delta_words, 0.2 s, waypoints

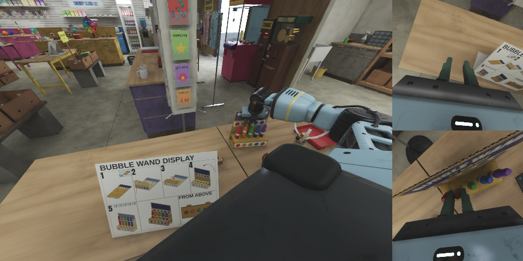R 298 471 602, 4 95 31, 99 0 -12, 16. L -472 279 57, -19 79 58, 95 -1 31, 27. Base. Head -33 41. Camera 638, 0 66 75, 100 0 0

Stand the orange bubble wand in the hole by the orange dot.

R down 20 close 16 L right 0 B500500500
